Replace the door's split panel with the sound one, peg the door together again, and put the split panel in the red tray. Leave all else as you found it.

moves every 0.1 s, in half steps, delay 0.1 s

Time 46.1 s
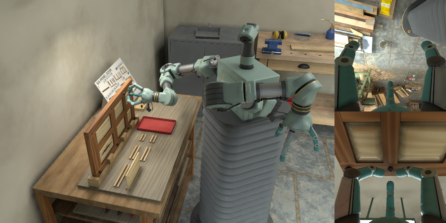C532 R441721648404501527477450417028t500478633i519511633m481511632e500714702 L608683478500600500465500594142t500582647i571459647m429459647e544640497

R472496508
R471496509
R475498508
R478496508
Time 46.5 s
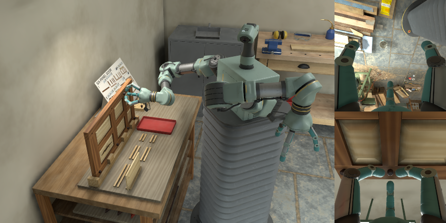C532 R436721649404501527477450417028t500478633i519511633m481511632e499711703 L608683478500600500465500594142t500582647i571459647m429459647e544640497

R487496503
hold
R500498500
hold
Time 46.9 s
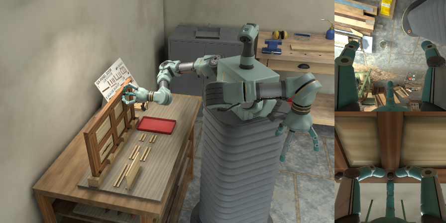C532 R434720650404501527477450417028t500478633i519511633m481511632e498709703 L608683478500600500465500594142t500582647i571459647m429459647e544640497

hold
Rt500504500i496498500m503498500
Rt500505500m504498500
Rt500505500i496498500m504498500
Rt500504500i496497500m504498500
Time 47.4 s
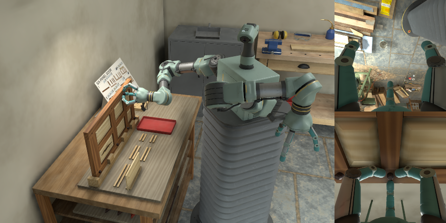C532 R434721650404501527477450417021t500482633i516509633m483510632e498709703 L608683478500600500465500594142t500582647i571459647m429459647e544640497

Rt500504500i496497500m504497500
Rt500504500i496498500m504497500
Rt500504500i496498500m504497500
Rt500499500i499500500m501500500
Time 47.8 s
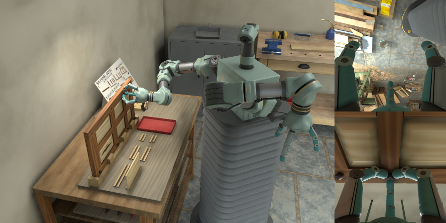C532 R434721650404501527477450417013t500486633i512507633m487507633e498709703 L608683478500600500465500594142t500582647i571459647m429459647e544640497

Rt500502498i496498497m504498497
Rt500504496i493496494m507496494
R506498500t500507495i491495493m509495493
R516498497t500506496
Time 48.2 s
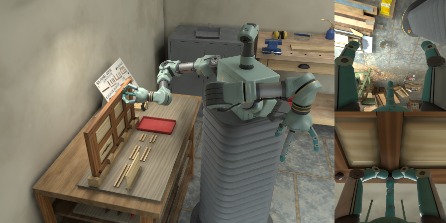C532 R434721650404501527477450417010t500487632i511506632m488507632e498710703 L608683478500600500465500594142t500582647i571459647m429459647e544640497

R532498494t500505497i493496495m507496495
R542496490
R547498491e505524493
R545506509499500496500e511512506
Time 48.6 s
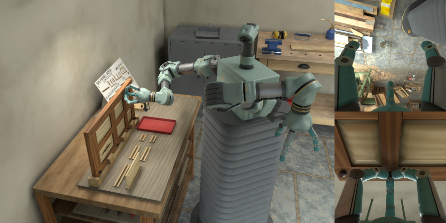C532 R438721649404501526477450417010t500487632i511506631m488506631e499713702 L608683478500600500465500594142t500582647i571459647m429459647e544640497

R540516531496500490500
R535536559494500478500
R534552576491500468500
R533566590489500459500
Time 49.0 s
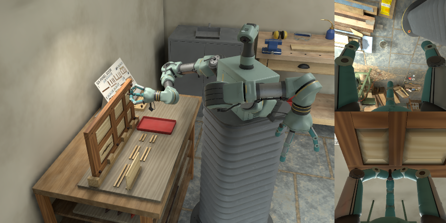C532 R445725654404509526473450418010t500487632i511506631m488506631e505711710 L608683478500600500465500594142t500582647i571459647m429459647e544640497

R531572594488500455500
R530574596488500452500
R529574594488500452500
R529574594488500452500
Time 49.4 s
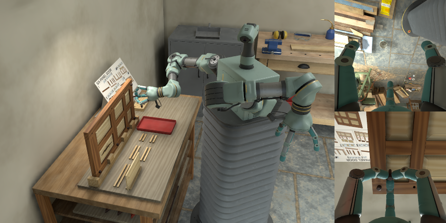C532 R450738670410535525460453421010t500487632i511506631m488506631e516699724 L608683478500600500465500594142t500582647i571459647m429459647e544640497

R527576596488500452500
R527574596488500452500
R526572597488500452500
R521566598488500452500
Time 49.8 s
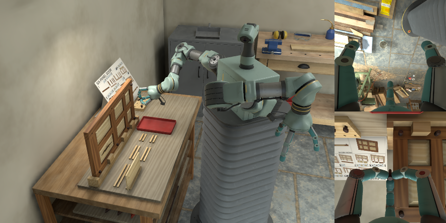C532 R455752686423560522448460424010t500487632i511506631m488506631e528688733 L608683478500600500465500594142t500582647i571459647m429459647e544640497

R515558600486500454500
R510546603485500452500
R505538607485500452500
R499530609486500454500
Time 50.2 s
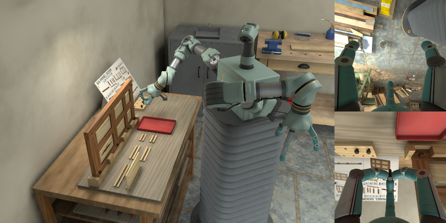C532 R458763703443580517438471427010t500487632i511506631m488506631e536681737 L608683478500600500465500594142t500582647i571459647m429459647e544640497

R495526610486500454500
R492524610486500454500
R494524609486498454500
R495524605488498455500
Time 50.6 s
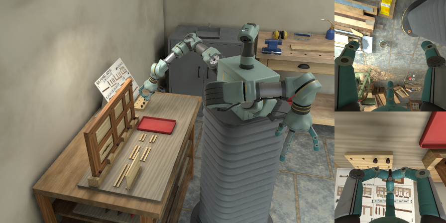C532 R458769723467594510431483429010t500487632i511506631m488506631e535681736 L608683478500600500465500594142t500582647i571459647m429459647e544640497

R496524599487498458500
R495530583489500462500
R497536566490500467500
R498538544493500477500
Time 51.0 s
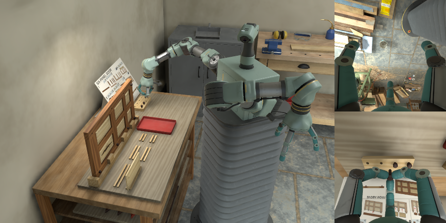C532 R457774739490599503429495430010t500487632i511506631m488506631e526689732 L608683478500600500465500594142t500582647i571459647m429459647e544640497

R498534525497500484500e449538465
R500520513
R501508504
R503500503502500499500
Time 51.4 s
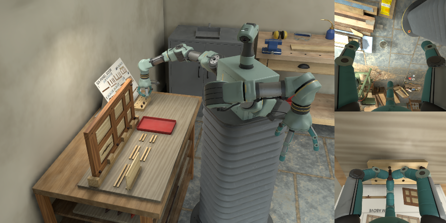C532 R457780744500600500429500430010t500487632i511506631m488506631e520693728 L608683478500600500465500594142t500582647i571459647m429459647e544640497

hold
hold
R502496499i493495495m507496496
R502498499
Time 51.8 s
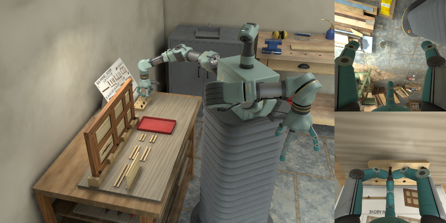C532 R457780744500600500429500430010t500487632i511506631m488506631e520694728 L608683478500600500465500594142t500582647i571459647m429459647e544640497

R502502499
R502508499
R503510497
R503512497
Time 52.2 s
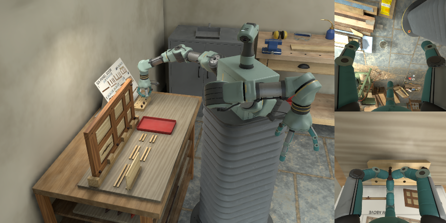C532 R456782744500600500429500430010t500487632i511506631m489506631e519695727 L608683478500600500465500594142t500582647i571459647m429459647e544640497

R503512497
R502512499
R502510499
R502510499
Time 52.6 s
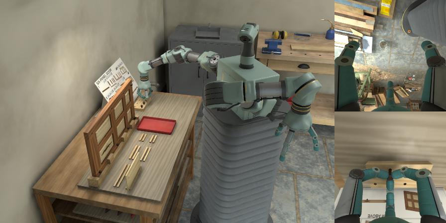C532 R456784744500600500429500430010t500487632i511506631m489506631e518696726 L608683478500600500465500594142t500582647i571459647m429459647e544640497

R503510497
R504510499
R503508500
R503502500
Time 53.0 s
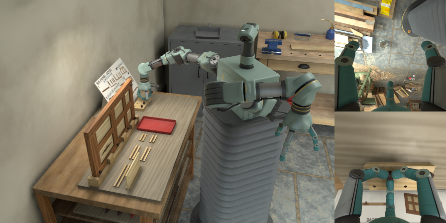C532 R457786744500600500429500430010t500487632i511506631m489506631e518697726 L608683478500600500465500594142t500582647i571459647m429459647e544640497

hold
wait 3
R503496497
R502496496
hold
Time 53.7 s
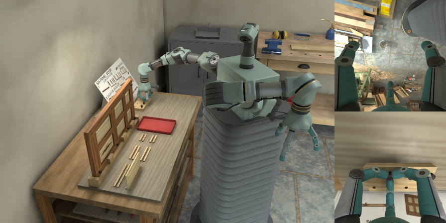C532 R456787743500600500429500430010t500487632i511506631m489506631e518697726 L608683478500600500465500594142t500582647i571459647m429459647e544640497

hold
Rt500504497i494496496m505496496
Rt500502499i498499499m502499499
Rt500499500i501500500m499500500
Rt500498500i502501500m498501500
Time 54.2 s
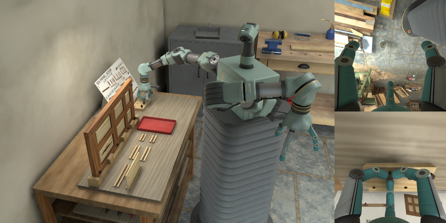C532 R456787743500600500429500430011t500487632i511506632m488506632e518697726 L608683478500600500465500594142t500582647i571459647m429459647e544640497

Rt500497500i503502500m497502500
Rt500496500i503502500m497502500
Rt500494500i506504500m495503500
hold
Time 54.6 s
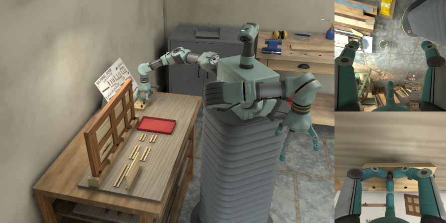C532 R456787743500600500429500430018t500483632i515508632m485508632e518697726 L608683478500600500465500594142t500582647i571459647m429459647e544640497

Ri504503501m497502501
Rt500498501
hold
hold
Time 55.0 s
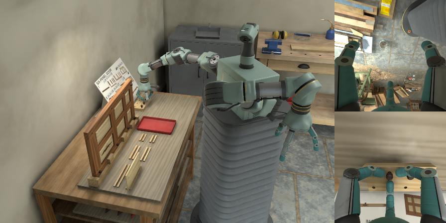C532 R456787743500600500429500430028t500478633i519511633m482510633e518697726 L608683478500600500465500594142t500582647i571459647m429459647e544640497

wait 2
R504494499
R504480499
R503460497
R505434488502500509500
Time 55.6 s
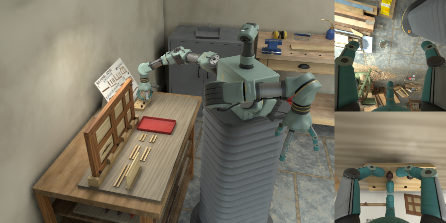C532 R457785743500600500429500430028t500478633i519511633m482510633e519696726 L608683478500600500465500594142t500582647i571459647m429459647e544640497

R509418477504500517500
R513418457508500530500
R514430440510500539500
R512442426511500543500
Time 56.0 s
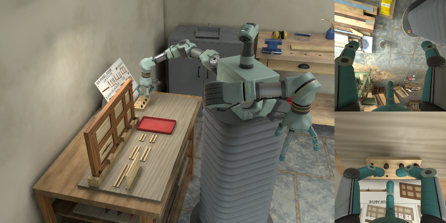C532 R457772738486599505429493430028t500478633i519511633m482510633e530685734 L608683478500600500465500594142t500582647i571459647m429459647e544640497

R511450421510500545500
R509454418510498545500
R509454418511498546500
R509454418511498546500
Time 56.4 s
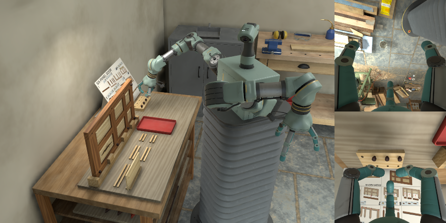C532 R458764725461591512433481428028t500478633i519511633m482510633e539677738 L608683478500600500465500594142t500582647i571459647m429459647e544640497

R510454420509500547500e526494509
R510454420509500547500
R507454420511500549500
R506452421512500548500
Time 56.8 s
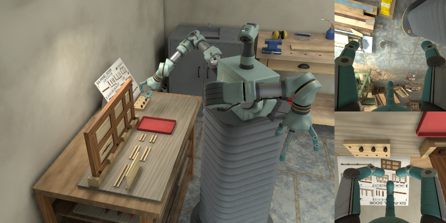C532 R458757712439577518440469426028t500478633i519511633m482510633e543677739 L608683478500600500465500594142t500582647i571459647m429459647e544640497

R504450422511500549500
R501448425511500549500
R500444426511500549500
R496438432512500548500
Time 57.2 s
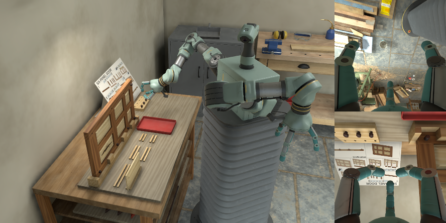C532 R458748699420556522450459424028t500478633i519511633m482510633e538681737 L608683478500600500465500594142t500582647i571459647m429459647e544640497

R495430433512500548500
R490424437512500548500
R487420440511500546500
R486420444511500546500
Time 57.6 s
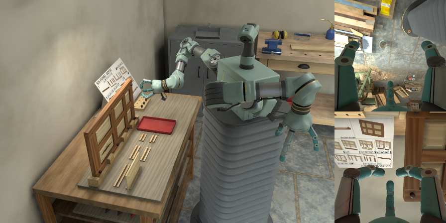C532 R455736688408531525462452420028t500478633i519511633m482510633e529688734 L608683478500600500465500594142t500582647i571459647m429459647e544640497

R485424446511500543500
R483434446510500539500
R480444449509500532500
R478458456507500523500
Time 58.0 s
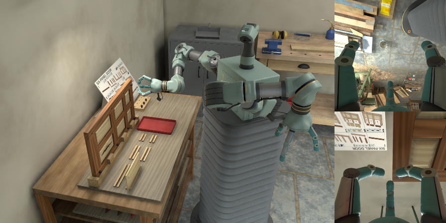C532 R452724679404508526474450418028t500478633i519511633m482510633e521695728 L608683478500600500465500594142t500582647i571459647m429459647e544640497

R481470466504500517500
R489482478
hold
hold
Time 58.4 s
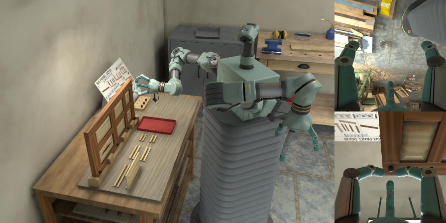C532 R449720675403500526477450417028t500478633i519511633m482510633e517698725 L608683478500600500465500594142t500582647i571459647m429459647e544640497

hold
hold
hold
R501500502
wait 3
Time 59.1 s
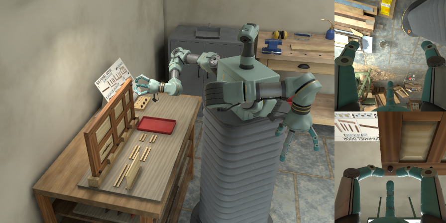C532 R449720675403500526477450417028t500478633i519511633m482510633e517698725 L608683478500600500465500594142t500582647i571459647m429459647e544640497

R490498504e495494497
R478498506e490488495
R470498508e490488495
R470498508e493494495
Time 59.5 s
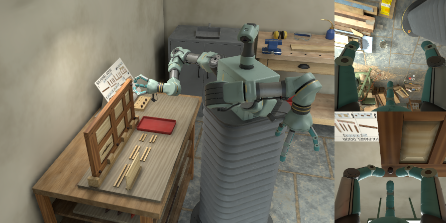C532 R446721676404500526477450417028t500478633i519511633m482510633e516696725 L608683478500600500465500594142t500582647i571459647m429459647e544640497

R474498507
R478496506
R488496505
hold
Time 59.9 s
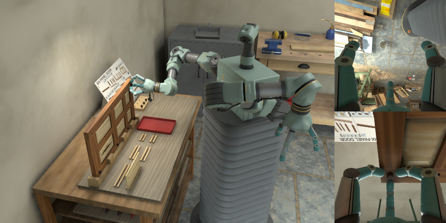C532 R441721677404500526477450417028t500478633i519511633m482510633e516696725 L608683478500600500465500594142t500582647i571459647m429459647e544640497

hold
hold
Rt500505500i496498500m504498500
Rt500506500
Ri495498500m505498500
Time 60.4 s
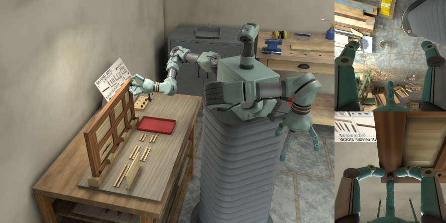C532 R441721677403500526477450417024t500480633i518510633m483510633e516696725 L608683478500600500465500594142t500582647i571459647m429459647e544640497

Rt500504500i495497500m505497500
Rt500504500i496497500m504497500
Rt500504500i496497500m504497500
Rt500504500i495497500m505497500
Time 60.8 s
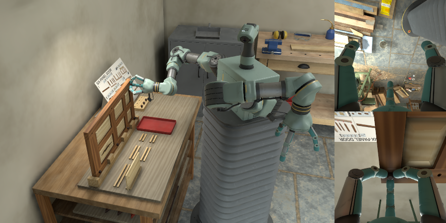C532 R441721677403500526477450417013t500486633i513507633m488507633e516696725 L608683478500600500465500594142t500582647i571459647m429459647e544640497

Rt500501499i497499498m503498498
Rt500503497i494497495m506497495
Rt500506494i491495491m509495491
R504498499i491495493m509495493
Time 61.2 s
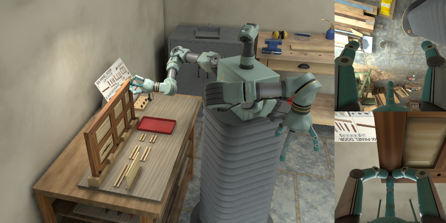C532 R441721677403500526477450417010t500486633i512507633m489506633e516696725 L608683478500600500465500594142t500582647i571459647m429459647e544640497

R517498496t500505496i492496494
R530498492i492496495m508496495
R543498489
R546498492
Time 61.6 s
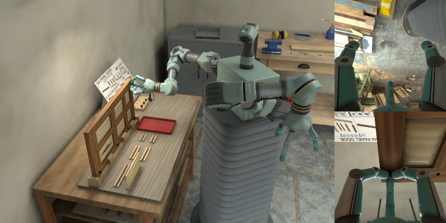C532 R444721676403500526477450417010t500487632i511506632m489506632e516696725 L608683478500600500465500594142t500582647i571459647m429459647e544640497

R543506507499500496500
R539516530497502487500
R536536551495502476500
R534554563491500465500
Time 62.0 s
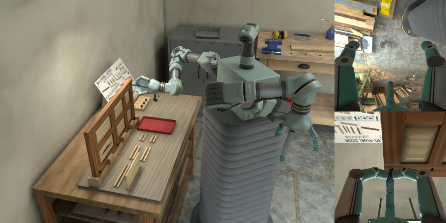C532 R451723678404505526475450417010t500487631i511506632m489506632e521695728 L608683478500600500465500594142t500582647i571459647m429459647e544640497

R530568569489500459500
R527574571489500457500
R523574573489500454500
R520568575488500452500
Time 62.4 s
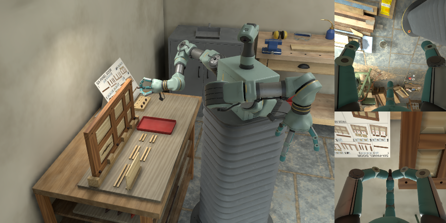C532 R456735690408528526463452420010t500487631i511506632m489506632e531686735 L608683478500600500465500594142t500582647i571459647m429459647e544640497

R514562578488500452500
R511556580486500454500
R508550583486500454500
R506544587485500452500
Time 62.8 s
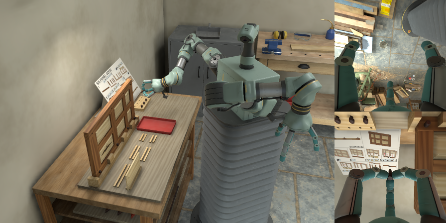C532 R458747703419554523451458424010t500487631i511506632m489506632e542678739 L608683478500600500465500594142t500582647i571459647m429459647e544640497

R502542588487500451500
R502540588486500454500e520480504
R501540587486498454500
R501538587486498454500
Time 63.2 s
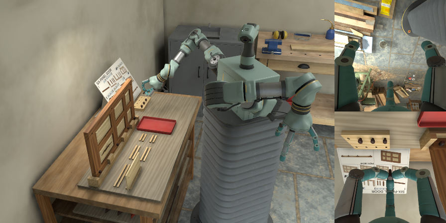C532 R459756718437576518440468427010t500487631i511506632m489506632e546673739 L608683478500600500465500594142t500582647i571459647m429459647e544640497

R499540588486498454500
R499540588486500454500
R501542587486500454500
R500542585486500454500
